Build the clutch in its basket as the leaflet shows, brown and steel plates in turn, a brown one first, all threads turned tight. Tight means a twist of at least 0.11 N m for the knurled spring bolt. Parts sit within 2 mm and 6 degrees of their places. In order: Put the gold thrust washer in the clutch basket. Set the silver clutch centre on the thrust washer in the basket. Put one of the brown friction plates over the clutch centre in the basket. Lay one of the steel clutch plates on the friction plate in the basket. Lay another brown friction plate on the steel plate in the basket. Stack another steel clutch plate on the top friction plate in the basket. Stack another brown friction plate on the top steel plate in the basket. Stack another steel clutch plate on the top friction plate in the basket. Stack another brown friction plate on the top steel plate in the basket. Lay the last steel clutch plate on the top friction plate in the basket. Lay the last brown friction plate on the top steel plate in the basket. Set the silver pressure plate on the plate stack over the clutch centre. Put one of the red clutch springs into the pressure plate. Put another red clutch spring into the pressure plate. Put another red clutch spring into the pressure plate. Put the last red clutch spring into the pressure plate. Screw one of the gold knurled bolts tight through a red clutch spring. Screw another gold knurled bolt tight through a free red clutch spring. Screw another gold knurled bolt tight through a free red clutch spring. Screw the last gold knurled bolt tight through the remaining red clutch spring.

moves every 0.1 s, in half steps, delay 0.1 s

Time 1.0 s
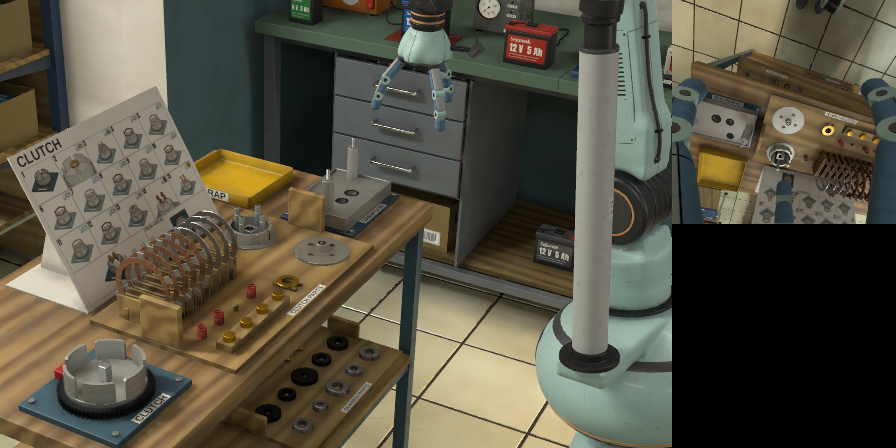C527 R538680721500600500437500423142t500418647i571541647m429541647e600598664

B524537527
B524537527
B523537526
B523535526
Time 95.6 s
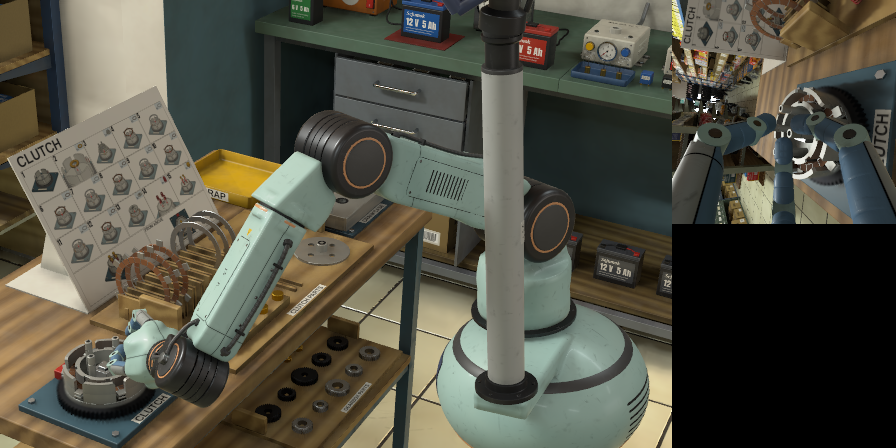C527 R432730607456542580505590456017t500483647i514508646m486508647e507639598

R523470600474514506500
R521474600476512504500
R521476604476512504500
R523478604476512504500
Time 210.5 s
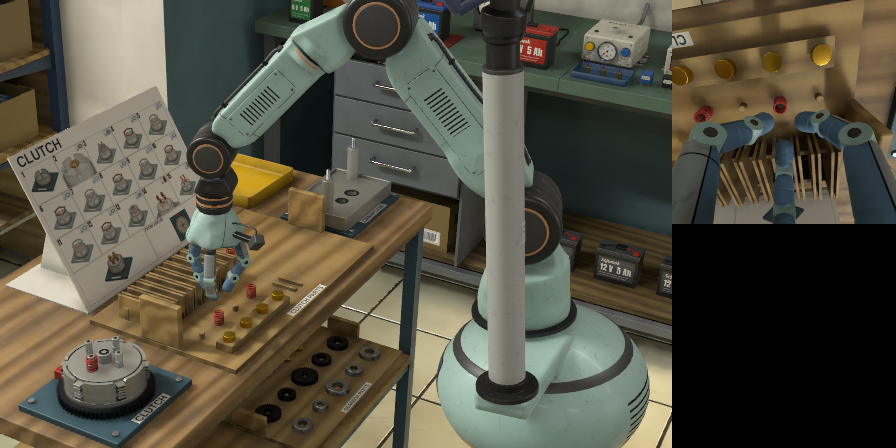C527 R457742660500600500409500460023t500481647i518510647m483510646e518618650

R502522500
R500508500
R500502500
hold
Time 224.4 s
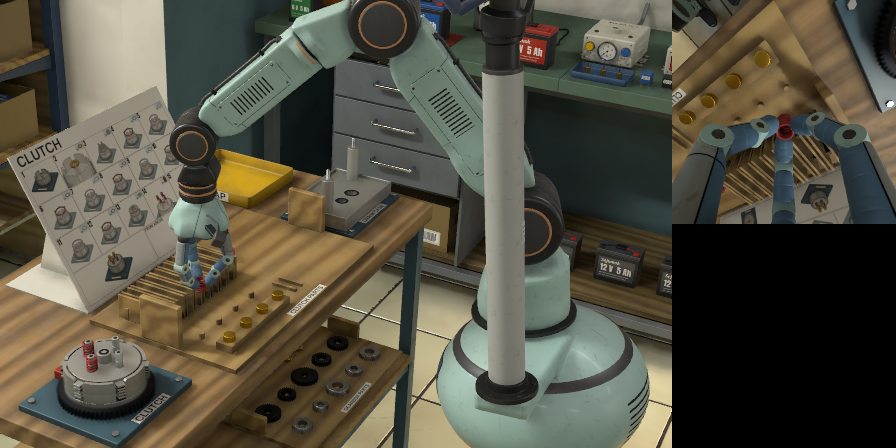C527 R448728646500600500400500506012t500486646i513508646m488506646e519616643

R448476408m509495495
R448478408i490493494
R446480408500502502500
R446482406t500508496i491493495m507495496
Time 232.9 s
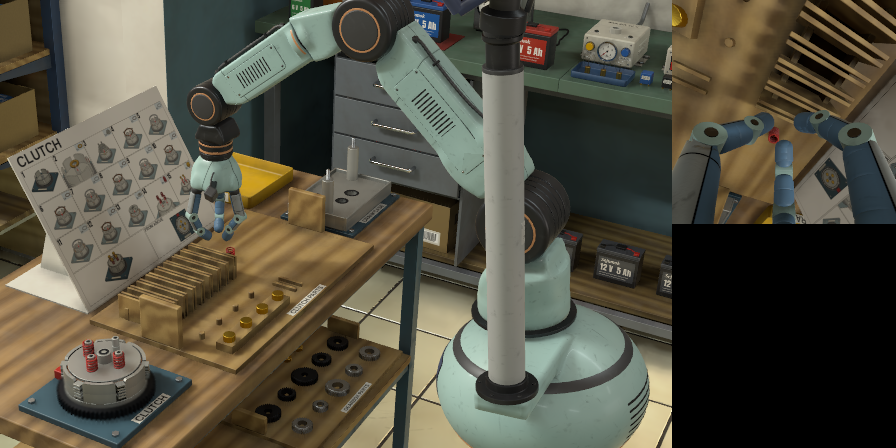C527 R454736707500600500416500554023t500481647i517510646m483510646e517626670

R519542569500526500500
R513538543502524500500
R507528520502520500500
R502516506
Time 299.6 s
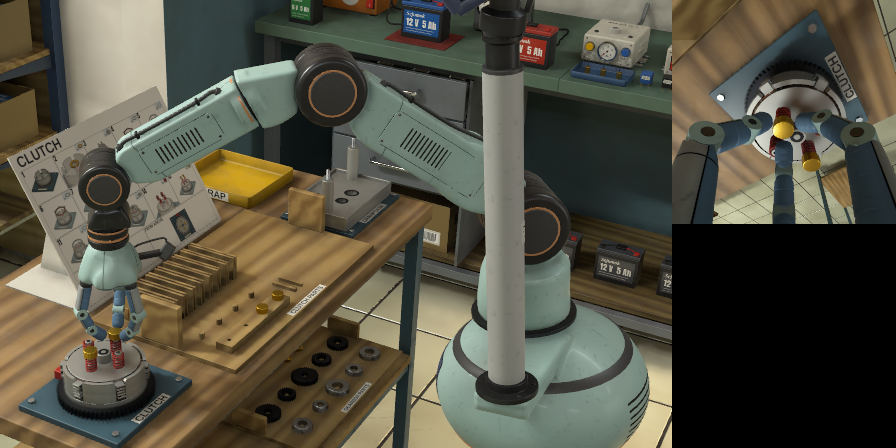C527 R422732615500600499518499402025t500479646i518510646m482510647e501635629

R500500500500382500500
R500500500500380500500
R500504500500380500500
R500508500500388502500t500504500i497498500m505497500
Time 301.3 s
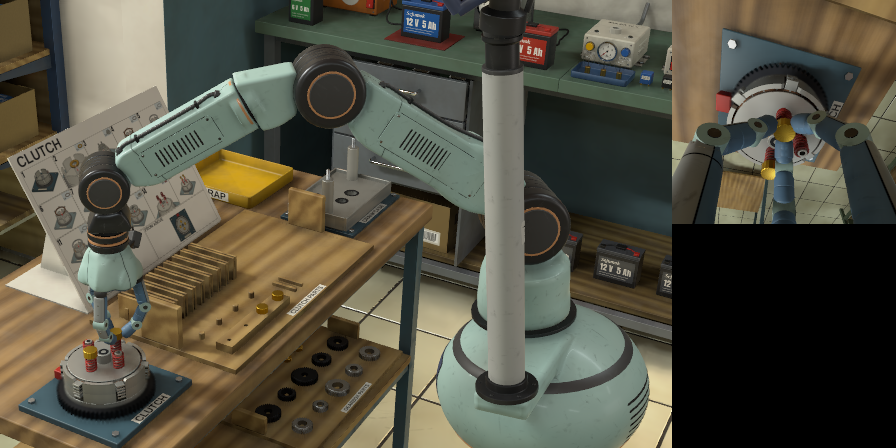C527 R422734615500600500555500417014t500485646i514507646m488507646e500636629

R502500500500620498500t500522487
R502500500500620498500i472486480
R502500500500618500500
R502500498500618500500
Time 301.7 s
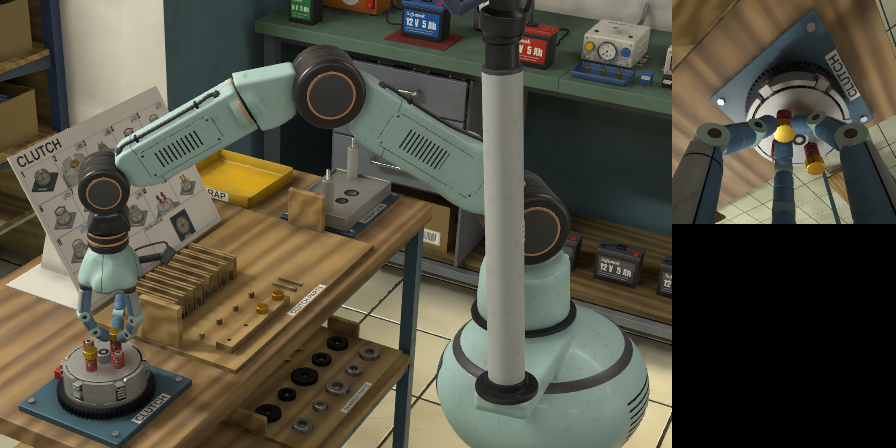C527 R422734615500600500470500405014t500485645i514507645m487507646e500636629

R500500498500620500500
R500500498500618500500
R500500498498618500500
R500500498498620500500
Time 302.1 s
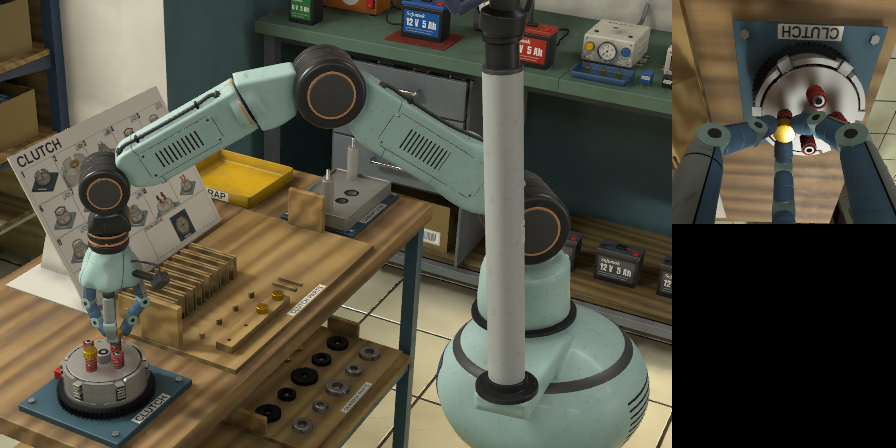C527 R422734615500600500407500464014t500485645i514508645m487507646e500636629

R500500498500620500500
R500500498500618500500
R500500498500620500500
R500500498500618500500
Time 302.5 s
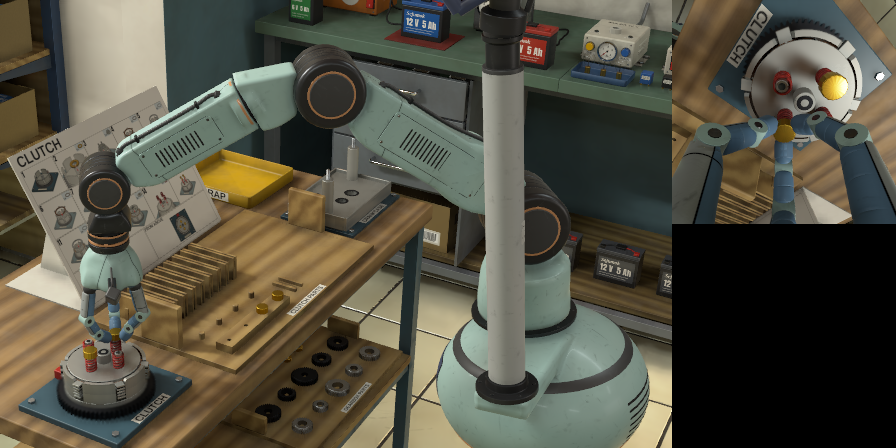C527 R422734615500600500414500550014t500485645i514508645m487507646e500636629

R500500498500618500500
R498500498500620500500
R498500500500618500500
R498500500500618502500
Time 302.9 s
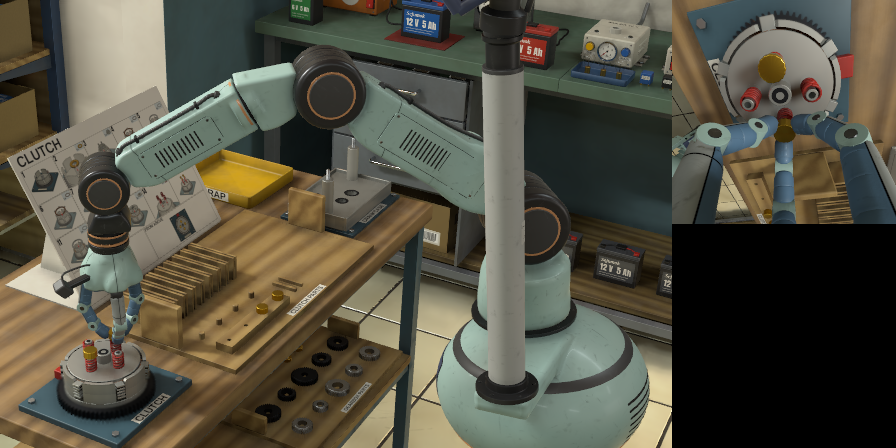C527 R422734615501600500485500599014t500485645i514508645m487507646e500636629

R500500500500620502500
R500500500500618500500
R500500500500618500500
R500500500500612500500t500516491i478489486m522487485
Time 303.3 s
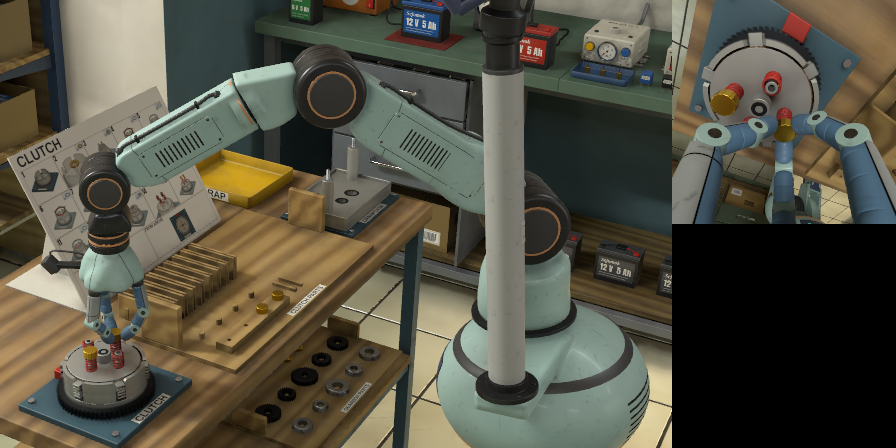C527 R422734615501600500568500573014t500485645i514508645m487507646e500636629

R500500500500572500500t500506497i492496496m508495496
R500500500500518500500t500499500i501500500m499500500
R500496500500456500500t500497500i502502500m497501500
R500492500500406500500i502501500m498501500
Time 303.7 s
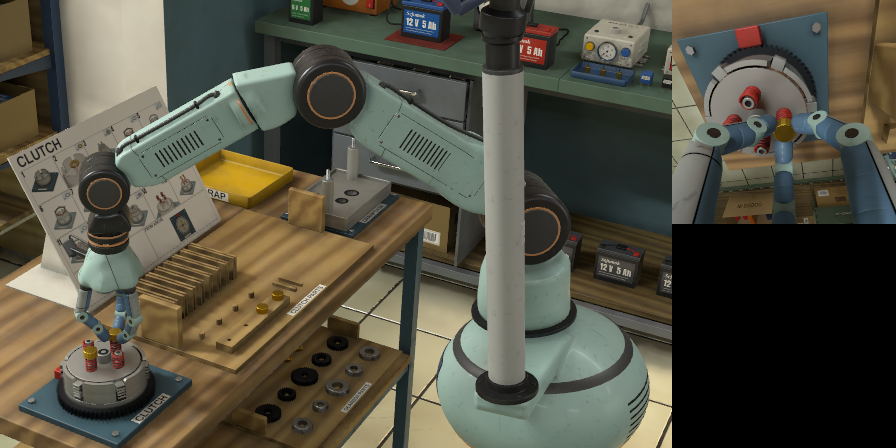C527 R422734615500600500590500545018t500483646i516508646m486508647e500636629

R500492500500386500500
R500496500500380500500
R500500500500382500500m499501500
R500500500500380500500t500499500m498502500
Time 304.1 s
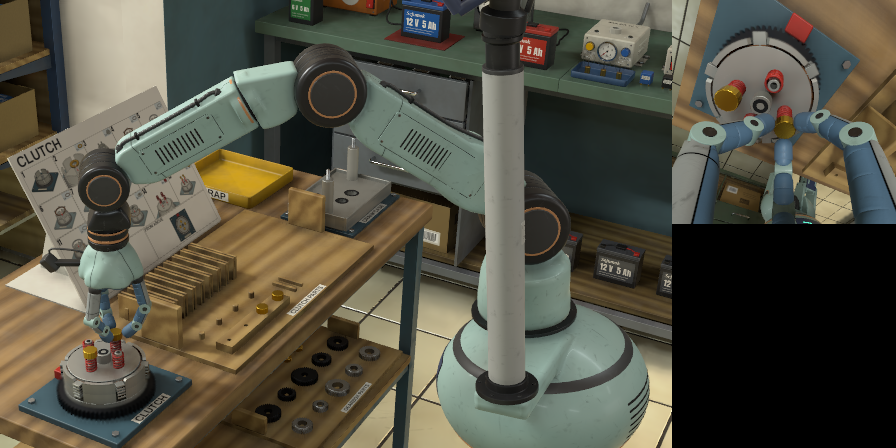C527 R422733615501600500526500597021t500482646i517509646m484508647e501636629

R500500500500382500500i500501500
R500500500498380500500t500499501
R500500500498382500500t500499501i501501501m499501500
R498500502500380500500t500499501
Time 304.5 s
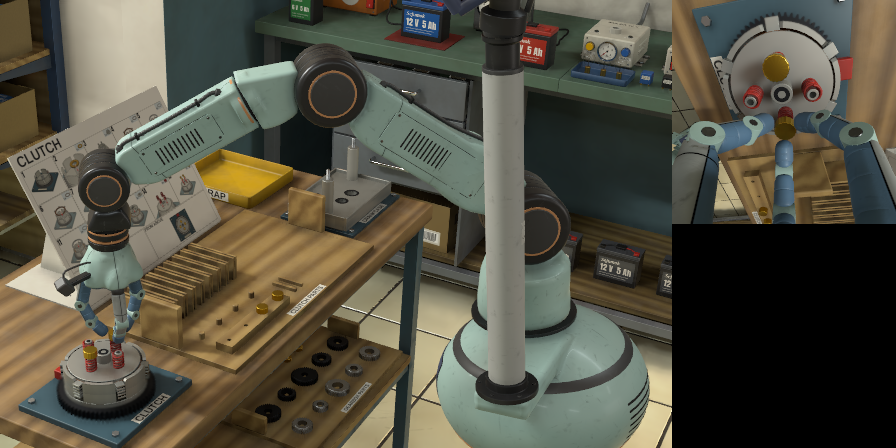C527 R422733615501600500441501581023t500480646i517510646m483510647e501635629

R500500500500382500500t500499500
R500500500500382500500
R500500500500382500500
R500500500500378500500
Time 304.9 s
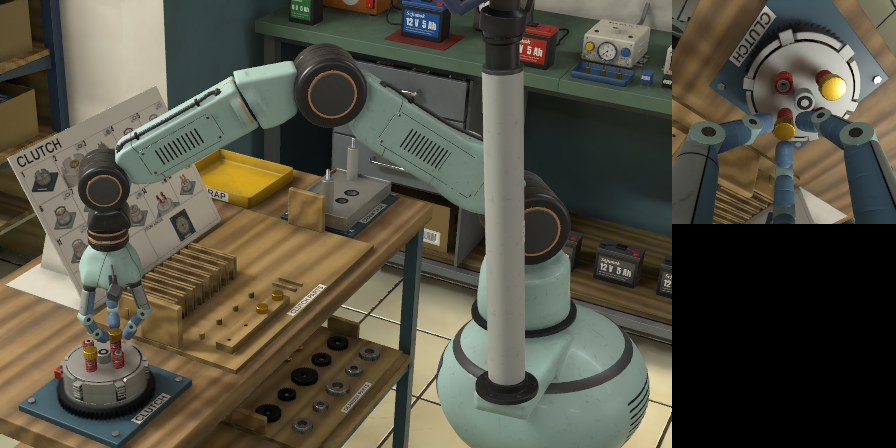C527 R422733615500600500400500505025t500479646i518510647m482511647e501636629

R500500500500380500500
R500500500500382500500
R500500500500380500500
R500500500500380500500
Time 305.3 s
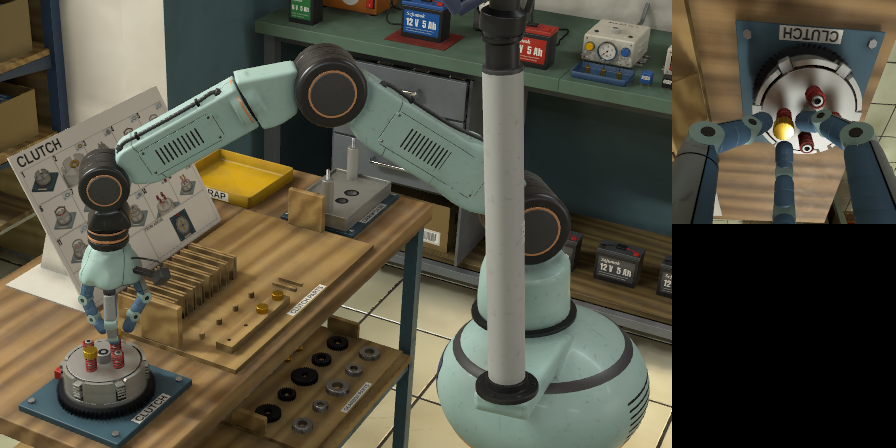C527 R422733615500600500434500425025t500479646i518510647m482511647e501635629

R500500500500382500500
R500500500500380500500
R500500500500382500500
R500502500500382500500
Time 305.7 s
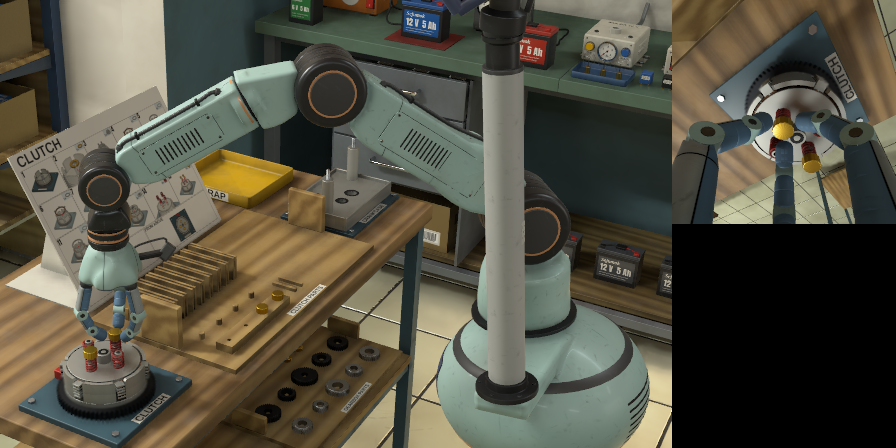C527 R422733615500600500518500402025t500479646i518510647m482511647e501636629

R500504500500382500500
R500506500500388500500t500504500i495497500m504497500
R500506500500428500500
R500502500500480502500t500504500i495497499m504497500
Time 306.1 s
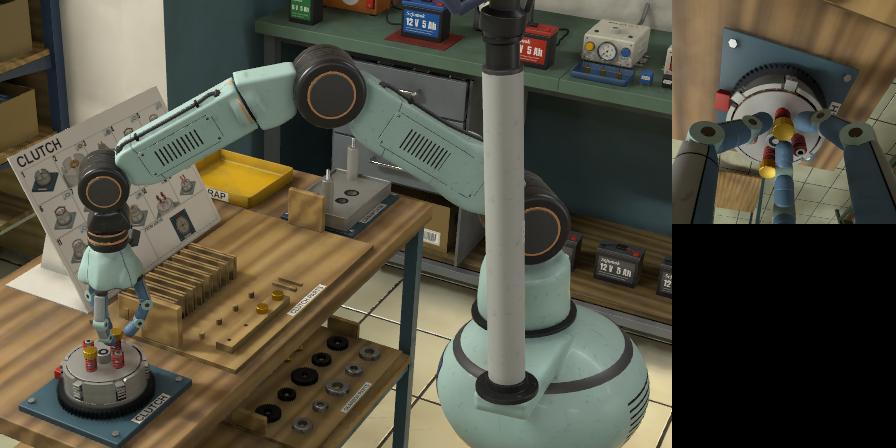C527 R422734615501600500584499446021t500481646i516509647m484510647e500636629

R500502500500542502500t500499500i499499499m505497500
R500502500500590500500t500504498i493496497m506497497
R500502500500610498500t500514494i482491490m516490490
R500502500500616500500t500522488i472486481m525484481
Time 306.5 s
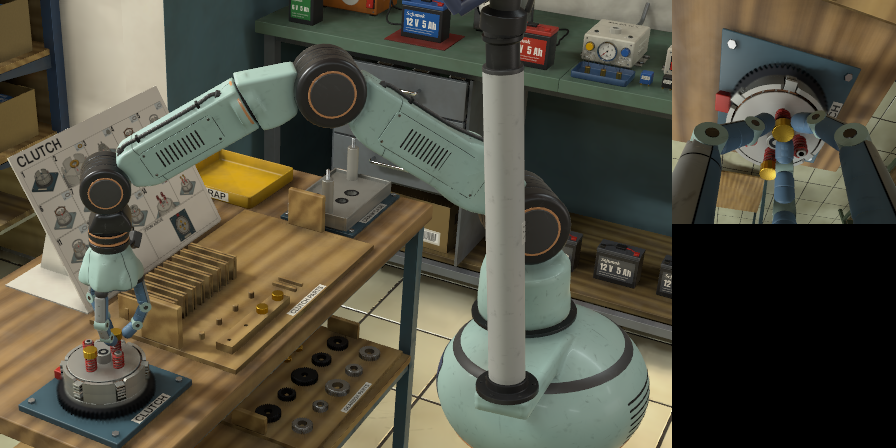C527 R422734615500600500557500418017t500482646i514507647m487509647e500636629

R500500500500616500500t500524486i470485478m527482478
R500500500500616500500
R500500500500616500500t500522487
R500500500500614500500
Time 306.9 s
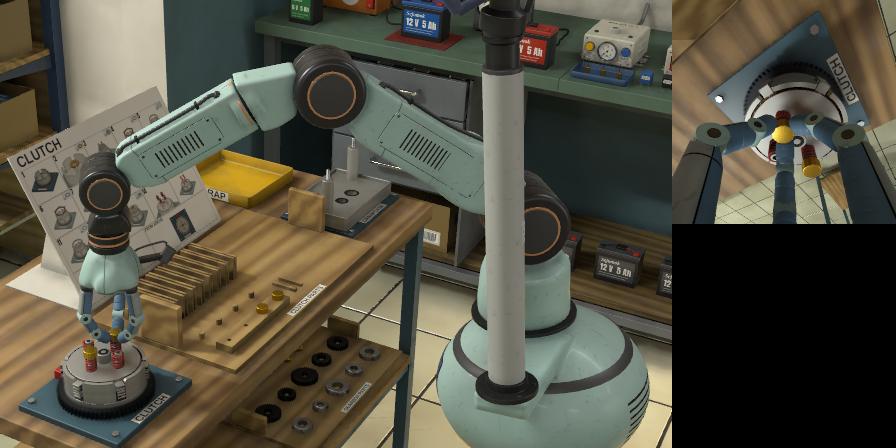C527 R422734615500600500474500403014t500484646i513507646m488509646e500636629

R500500500500612500500
R500500500500616500500
R500500500500614500500
R500500500498616500500
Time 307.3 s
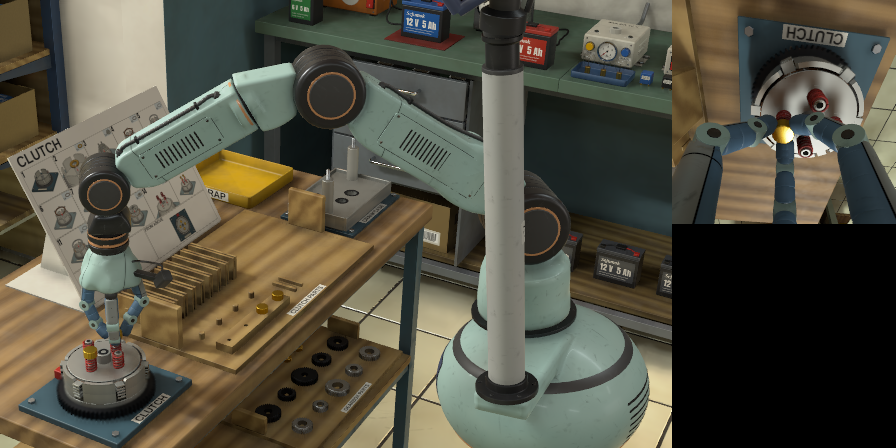C527 R422734615500600500410500456014t500484646i513507646m488509646e500636629

R502500500498614500500
R502500500500614500500i472485479m526481478
R500500500500616500500
R500500500500614500500
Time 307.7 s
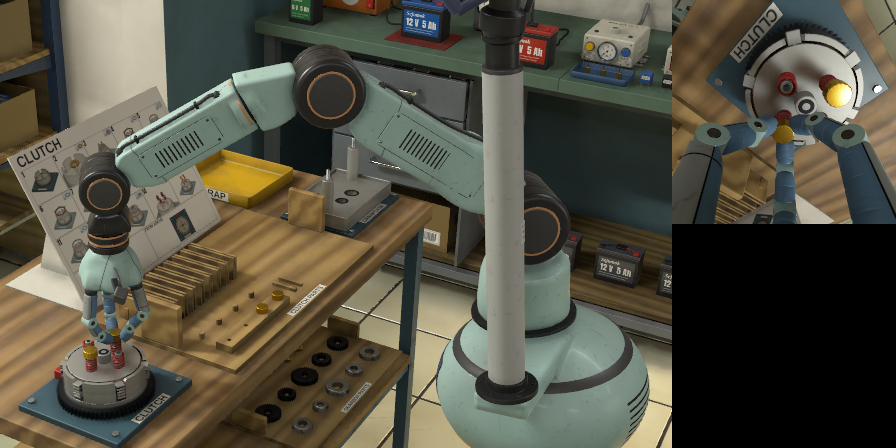C527 R422734615500600500408500539014t500484646i513507646m487508646e500636629

R502500500500614500500
R502500498500614500500
R500500498500616500500
R500500498500606500500i470487479m525479479
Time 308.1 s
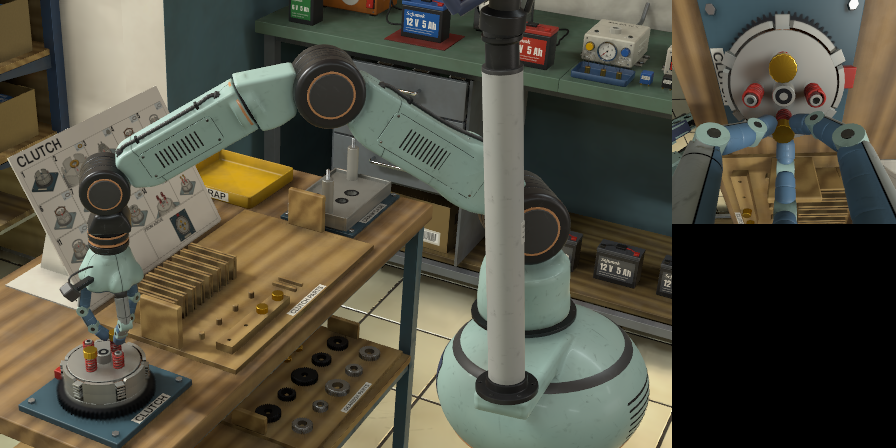C527 R422734615500600500470500595014t500484646i514505646m489509646e500636629

R500500498500566500500
R500498498500524500500i468491479m522476479
Ri467492479m520474480
Ri466493479m519473480
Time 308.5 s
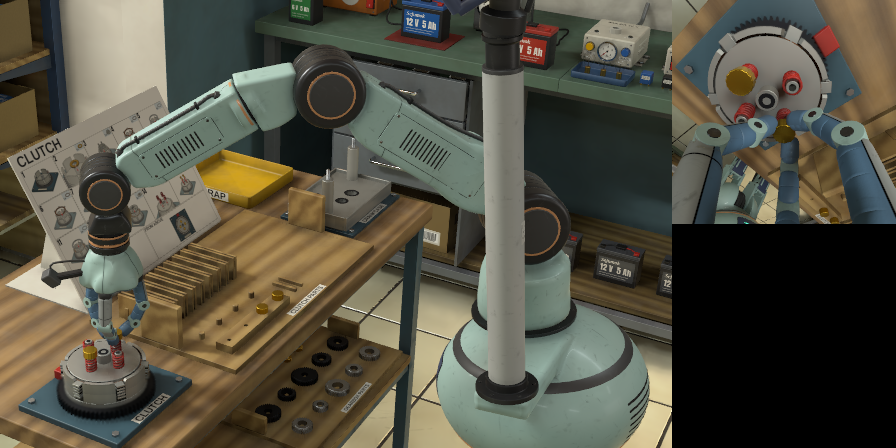C527 R422734615500600500509500600014t500485645i515503646m491512645e500636629

R500500500500492500500
R500500500500452500500i466494478m519472479
R500498500500416500500t500517491i474492484m518479484
R500498498500438500500t500506497i491497496m507493496
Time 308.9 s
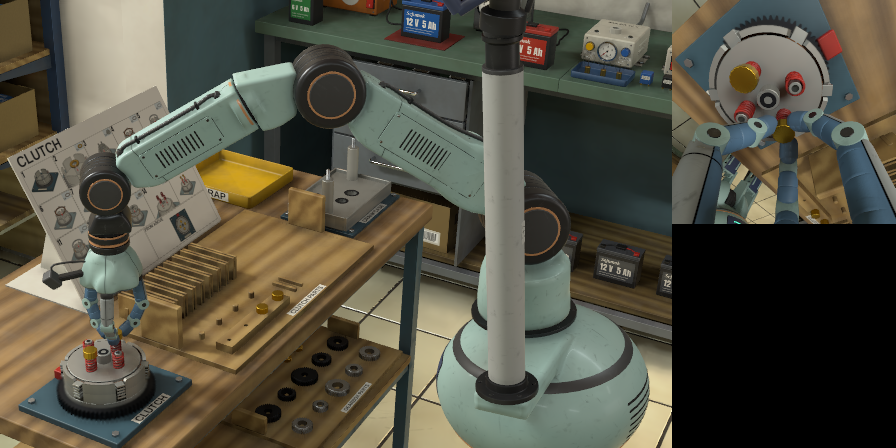C527 R422734615500600500485500599014t500484645i513506646m488509646e500636629

R502494498500476500500t500499500i503498500m503502499
R502484500500494500500t500497500i505499500m501503499
R504472502500496500500t500497500i505499500m501503499
R511472511500484500500m500502499
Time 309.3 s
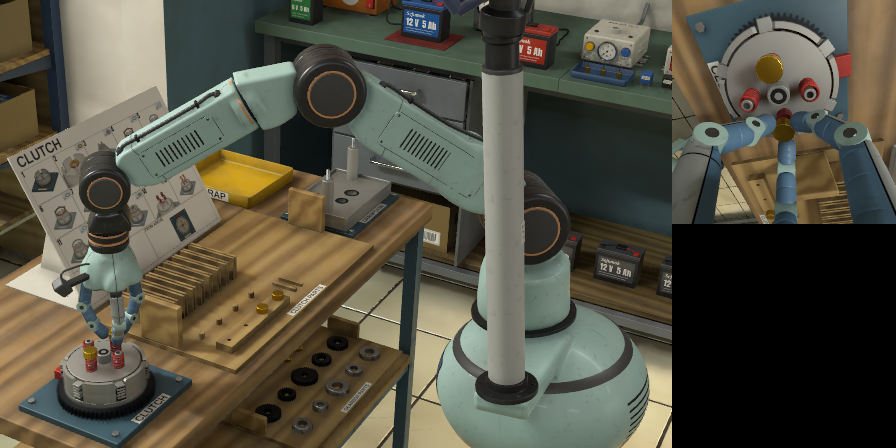C527 R422732615500600500465500594019t500482646i517505646m487512646e501634629

R523480522500466500500i502502500m497501500
R543488541500448498500t500499500i501504500m496499500
R560492558500438498500t500499501i500504500m495498501
R572498567500438500500t500498501
